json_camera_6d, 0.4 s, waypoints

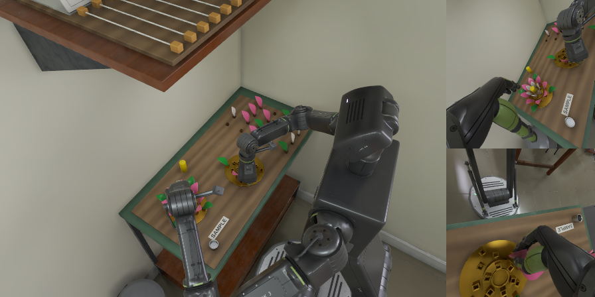R 109 117 1343, -5 18 98, 13 98 -18, 4, tips 14 34 124, 23 52 126, 7 54 125, -10 43 56, -22 42 51. L -113 179 996, 4 63 78, 31 73 -61, 96, tips 15 12 123, 21 -106 124, 4 -106 125, -13 -107 122, -28 -104 102. Base. Camera 1192, -4 -63 -78
{"right": {"position": [0.109, 0.117, 1.343], "rotation": [0.990, -0.115, 0.076, 0.127, 0.976, -0.177], "gripper": 0.004, "thumb": [0.014, 0.034, 0.124], "index": [0.023, 0.052, 0.126], "middle": [0.007, 0.054, 0.125], "ring": [-0.010, 0.043, 0.056], "little": [-0.022, 0.042, 0.051]}, "left": {"position": [-0.113, 0.179, 0.996], "rotation": [0.949, -0.271, 0.164, 0.313, 0.730, -0.608], "gripper": 0.096, "thumb": [0.015, 0.012, 0.123], "index": [0.021, -0.106, 0.124], "middle": [0.004, -0.106, 0.125], "ring": [-0.013, -0.107, 0.122], "little": [-0.028, -0.104, 0.102]}, "base": [0.000, 0.000, 0.000]}

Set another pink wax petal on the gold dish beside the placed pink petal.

{"right": {"position": [0.110, 0.117, 1.340], "rotation": [0.990, -0.115, 0.076, 0.127, 0.976, -0.177], "gripper": 0.003, "thumb": [0.014, 0.033, 0.124], "index": [0.024, 0.053, 0.126], "middle": [0.007, 0.055, 0.125], "ring": [-0.010, 0.043, 0.056], "little": [-0.021, 0.042, 0.051]}, "left": {"position": [-0.113, 0.179, 0.996], "rotation": [0.949, -0.270, 0.165, 0.313, 0.729, -0.608], "gripper": 0.096, "thumb": [0.015, 0.012, 0.123], "index": [0.021, -0.106, 0.124], "middle": [0.004, -0.106, 0.125], "ring": [-0.013, -0.107, 0.122], "little": [-0.028, -0.104, 0.102]}, "base": [0.000, 0.000, 0.000]}
